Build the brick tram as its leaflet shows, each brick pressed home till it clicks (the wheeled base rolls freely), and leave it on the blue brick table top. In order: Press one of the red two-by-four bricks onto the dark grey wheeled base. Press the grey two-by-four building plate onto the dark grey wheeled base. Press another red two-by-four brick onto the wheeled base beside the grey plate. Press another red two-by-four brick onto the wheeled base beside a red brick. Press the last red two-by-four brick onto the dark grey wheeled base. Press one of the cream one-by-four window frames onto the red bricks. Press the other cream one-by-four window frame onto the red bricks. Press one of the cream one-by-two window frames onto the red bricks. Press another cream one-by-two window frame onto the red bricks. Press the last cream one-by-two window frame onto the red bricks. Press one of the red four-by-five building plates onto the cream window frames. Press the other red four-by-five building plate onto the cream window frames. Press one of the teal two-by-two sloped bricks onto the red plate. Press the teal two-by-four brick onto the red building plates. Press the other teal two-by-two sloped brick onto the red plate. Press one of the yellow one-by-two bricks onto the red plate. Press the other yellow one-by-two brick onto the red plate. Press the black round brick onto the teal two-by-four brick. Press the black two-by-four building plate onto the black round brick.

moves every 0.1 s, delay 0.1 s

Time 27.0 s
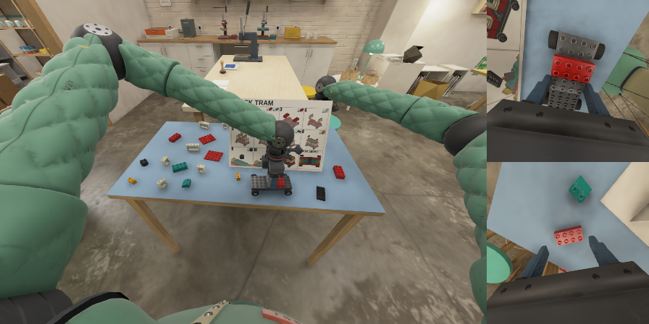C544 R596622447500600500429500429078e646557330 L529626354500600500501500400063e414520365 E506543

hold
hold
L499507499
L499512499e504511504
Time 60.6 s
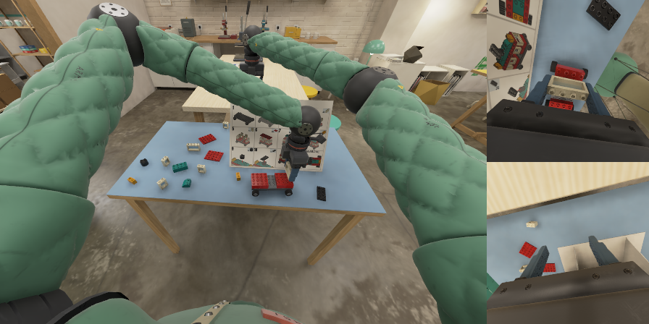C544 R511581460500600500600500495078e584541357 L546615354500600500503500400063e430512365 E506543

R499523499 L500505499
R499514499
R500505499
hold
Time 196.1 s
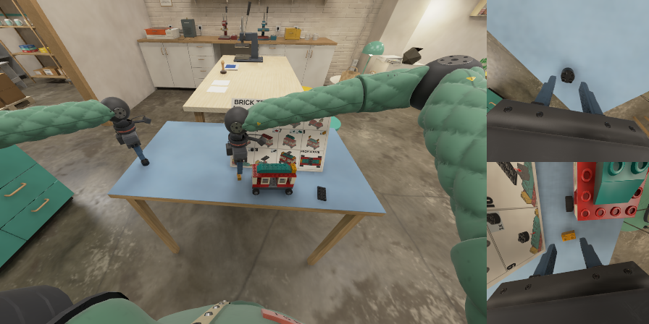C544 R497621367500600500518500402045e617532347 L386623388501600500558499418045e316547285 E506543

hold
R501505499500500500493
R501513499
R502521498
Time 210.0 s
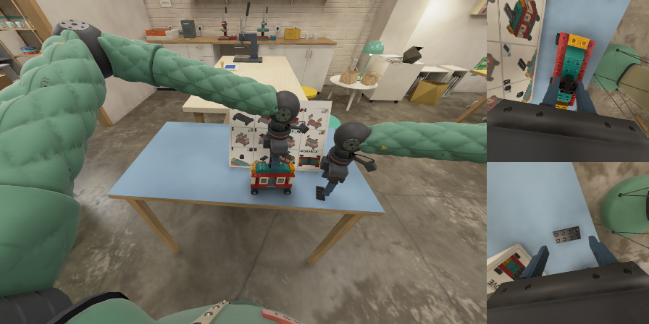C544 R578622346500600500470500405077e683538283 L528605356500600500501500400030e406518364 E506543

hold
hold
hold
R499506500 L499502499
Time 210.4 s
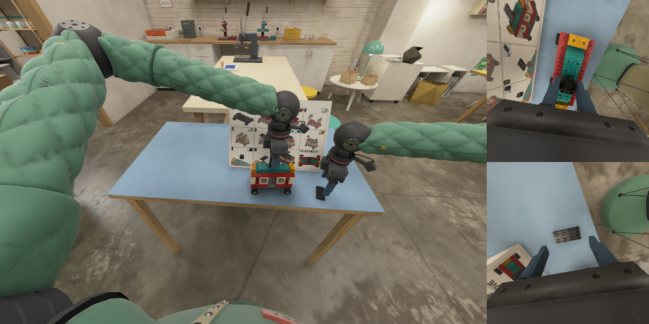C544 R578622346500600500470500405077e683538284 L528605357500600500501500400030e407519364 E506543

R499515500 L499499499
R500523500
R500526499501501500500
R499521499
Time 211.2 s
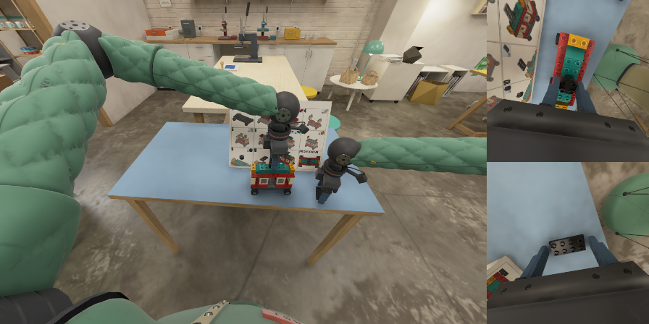C544 R578635346500600500470500405077e682543286 L528605356500600500501500400030e406519364 E506543

R499497500500500500475 L499499499500500500510
hold
hold
hold
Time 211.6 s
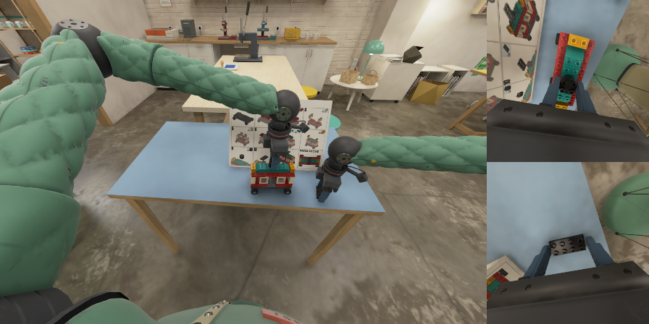C544 R578635346500600500470500405063e682543286 L528605356499600500501500400036e406518364 E506543

hold
hold
R500491499 L499491499e502497500
R500481499 L498483499e500492498
R499465499 L494479500
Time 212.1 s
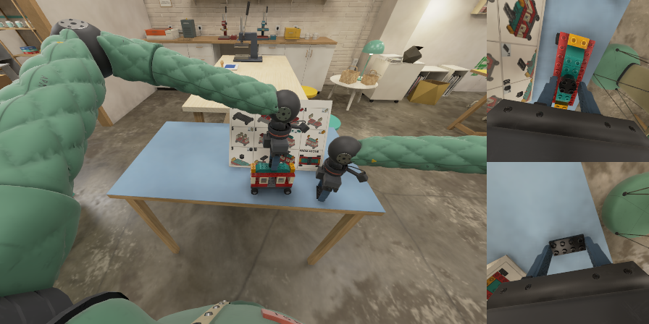C544 R578634346500600500470500405063e682543285 L528604356499600500501500400040e406517363 E506543

R498453499500499499500 L487480500
R496449500500498499500e499482498 L474483502
R493454500499498500500e496481502 L461487503
R490460501499497500500 L449492505
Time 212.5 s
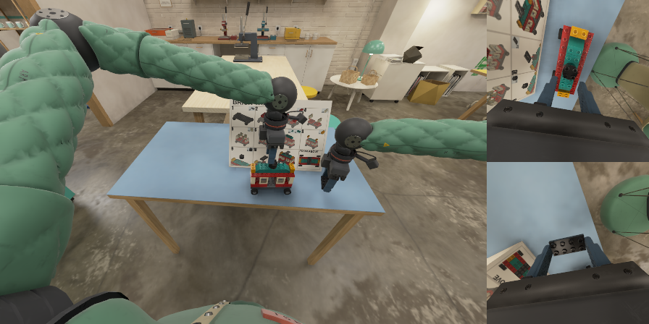C544 R577617346500600501471501404063e682537283 L522596357499600500501500400040e399514361 E506543

R487465502500496500500 L442496505e445508478
R482469503500495500500 L443500505e447510477
R478473503500495500500 L447502505e453511477
R473477505500494500500 L453507504e458513479
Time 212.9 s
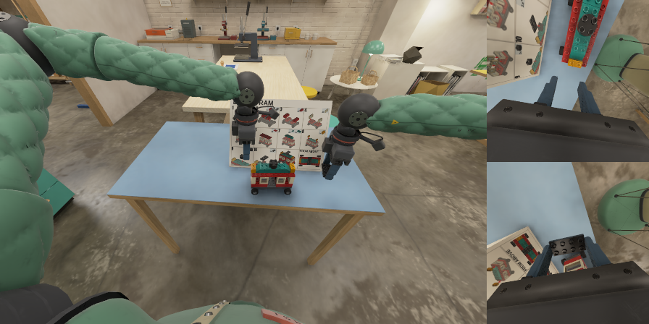C544 R573602347500600500476500403063e681530285 L501594359500600500501500400040e377515351 E506543

R469482506500494500500 L460511503e466515482
R464487507500493500500 L470516502e478516489
R460491507500493500500 L479518502e485515494
R452496509500492500500 L489516500e493512499
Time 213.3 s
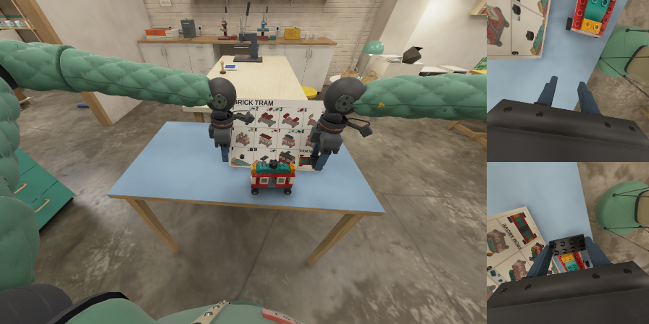C544 R560595350500600500485500401063e673523296 L484599361500600500501500400040e362521343 E506543

R447499510500491500500 L495513499e499509502
R449501509500493500500 L498506499
R454501507500494500500
R465503505501496501500e468501530
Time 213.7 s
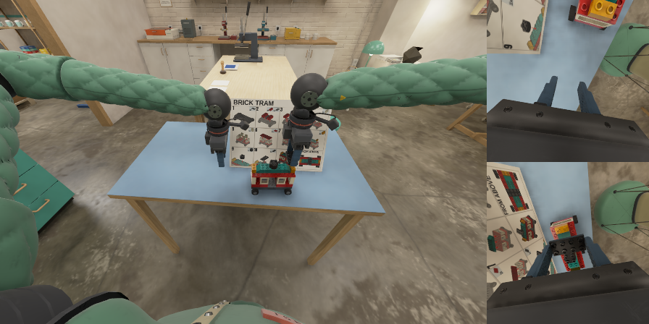C544 R540594354501600500496500400063e657519315 L481605361500600500501500400040e360524342 E506543

R476505503e478501520
R488507502500499501500
R496508500
R501506499
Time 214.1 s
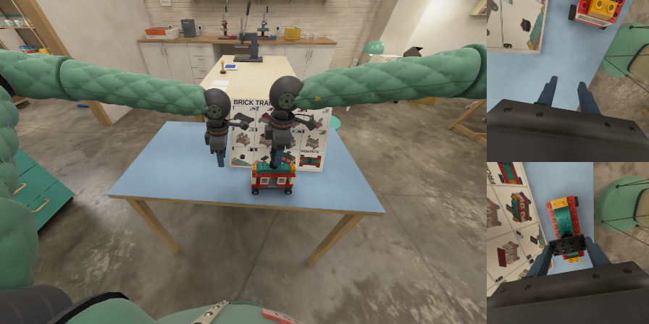C544 R529597356500600500500500400063e648518324 L481605361500600500501500400040e360524341 E506543

hold
hold
R500498499
hold
hold
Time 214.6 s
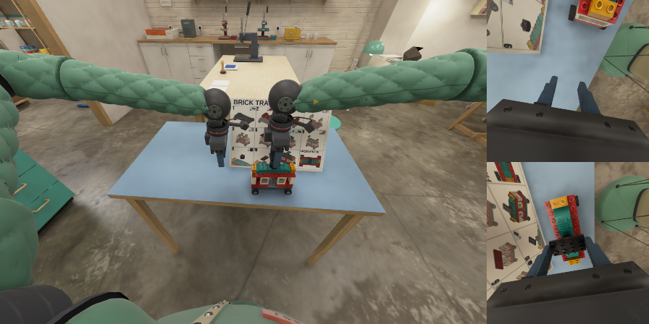C544 R529598356500600500500500400063e648519324 L481605361500600500501500400040e360524341 E506543

R501499499 L502498499
R502499499 L503498499
hold
L501499499
hold
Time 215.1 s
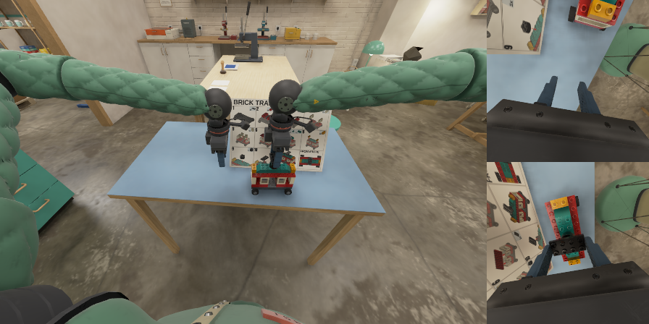C544 R529598356500600500500500400063e648519324 L482605361499600500501500400040e361523342 E506543

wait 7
R501500498
R500502498
R500504498
R500504499
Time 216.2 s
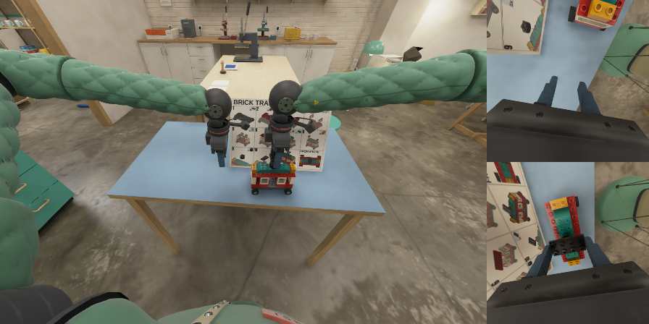C544 R529599356500600500500500400063e648519324 L482605361500600500501500400040e361524342 E506543

R501503499
R501502499
R500505498
R500508498
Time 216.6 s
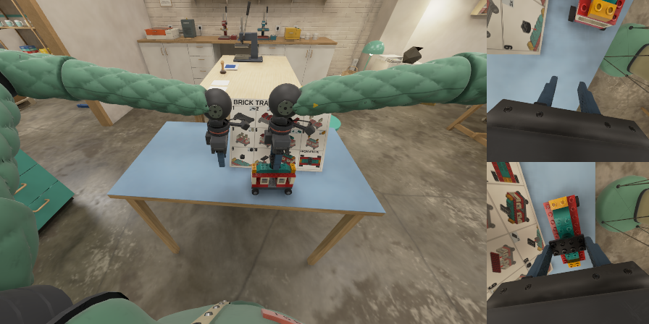C544 R529601356500600500501500400063e648520324 L482605361500600500501500400040e361524342 E506543

R500508498
hold
hold
hold
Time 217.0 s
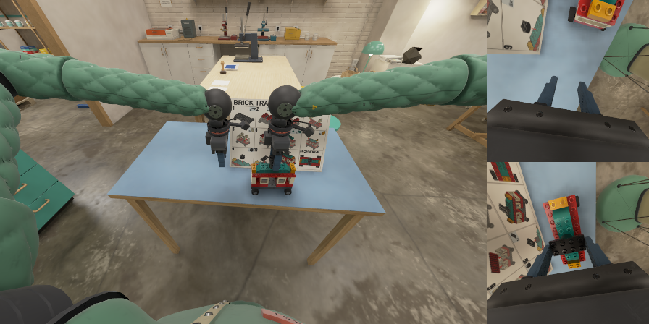C544 R529602356500600500501500400063e648521325 L482605361500600500501500400040e361524342 E506543

R501502499
R501500499500500500510
R501499498
hold
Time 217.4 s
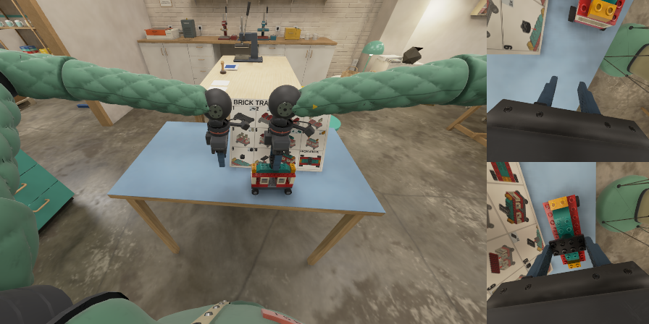C544 R529601356500600500501500400063e648521325 L482605361500600500501500400040e361524342 E506543

hold
R500497499
R500490499
R501481498
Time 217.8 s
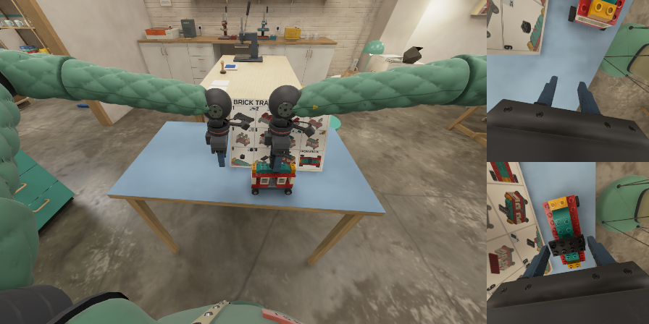C544 R529601356500600500501500400073e648521324 L482605361500600500501500400040e361524342 E506543

R504472494e503488493
R508465490e506484488
R513461483e513485482
R518461477e518488477
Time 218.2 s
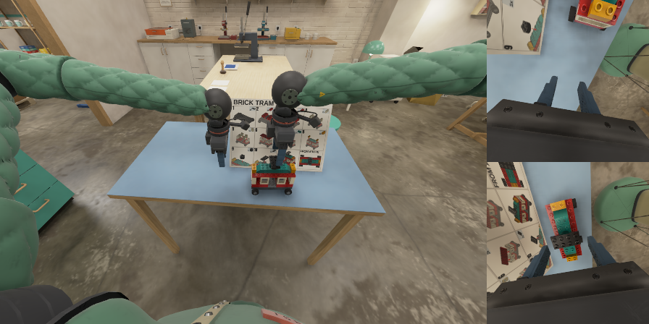C544 R531591354500600500501500400073e650515321 L482605361500600500501500400040e361524342 E506543

R520467475e519491476
R518473477
R513483483
R508490489
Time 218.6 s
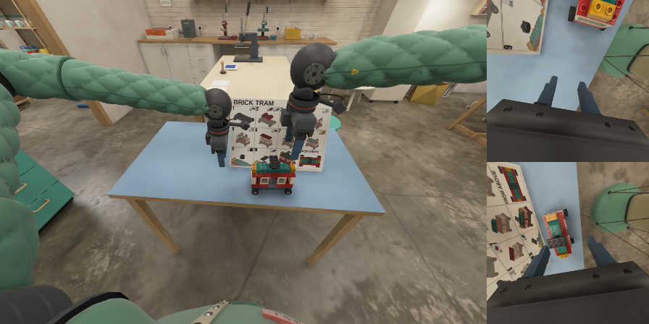C544 R538577345500600501501501400073e658510310 L482605361500600500501500400040e360524342 E506543

R504495495
hold
hold
hold
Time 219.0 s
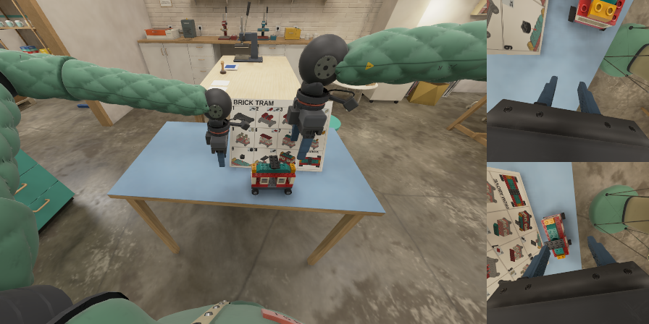C544 R540575342500600500501500400073e660510307 L482605361499600500501500400040e360524342 E506543

hold
hold
hold
hold
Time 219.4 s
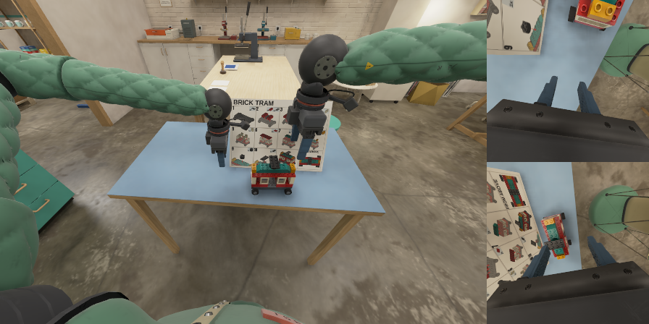C544 R540575342500600500501500400073e660510307 L482605361499600500501500400040e360524342 E506543

hold
hold
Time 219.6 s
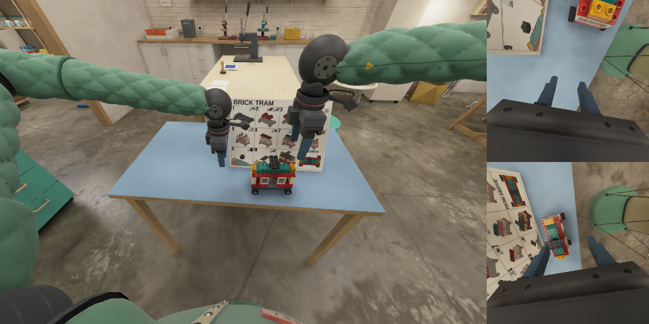C544 R540575342500600500501500400073e660510307 L482605361499600500501500400040e360524342 E506543

hold
hold
hold
hold
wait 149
done
